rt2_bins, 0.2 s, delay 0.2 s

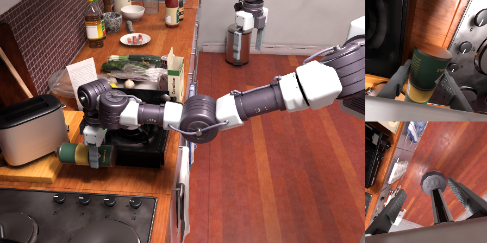R 495 37 1183, 0 0 -100, 0 -100 0, 104. L 569 605 974, 7 7 -99, -70 71 0, 64. Camera -226 951 1702, 62 -53 -58, -65 -76 0

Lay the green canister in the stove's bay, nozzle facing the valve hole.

0 128 128 128 128 128 128 0 124 125 138 128 128 83 132
